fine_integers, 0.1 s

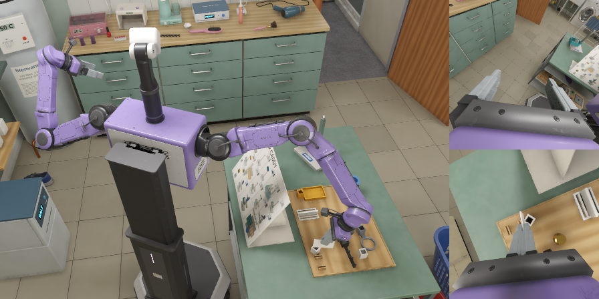R 11 -673 107, -12 40 -91, 96 28 0, 2. L 316 452 419, 61 -50 -62, -57 -82 10, 94. Base. Camera -881 -658 1419, 65 28 -70, 36 -93 -3
1095,-67293,10672,-16678,-22137,-3630,154,31593,45247,41865,24524,-6996,11418,9400,0,0,0

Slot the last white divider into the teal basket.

6119,-64908,11381,-19128,-20389,-4344,0,31580,45216,41885,24518,-7001,11416,9400,7,0,1
